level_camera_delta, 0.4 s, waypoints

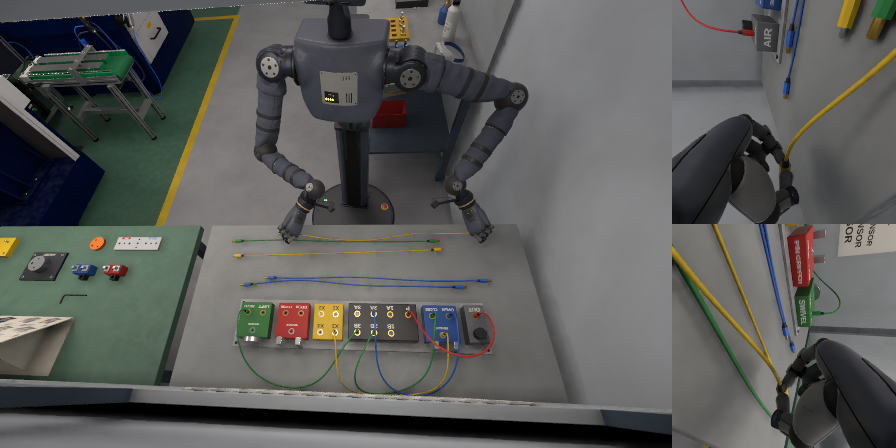R -278 1004 530, -71 70 3, -8 -4 -100, 1, tips 17 36 107, 18 58 107, 7 44 63, -10 42 56, -22 41 51. L 465 1002 501, 71 70 -8, 7 4 100, 2, tips 19 -34 106, 18 -57 108, 6 -45 62, -10 -43 55, -22 -42 50. Base. Camera 1053, -7 87 49, 100 8 0

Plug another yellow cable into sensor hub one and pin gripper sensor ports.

R493452471485515476499t503519487i504483489m500500500r500500500l500500500 L450453471488485525498t500492496i502509495m500500501r500500500l500500501 B500500500
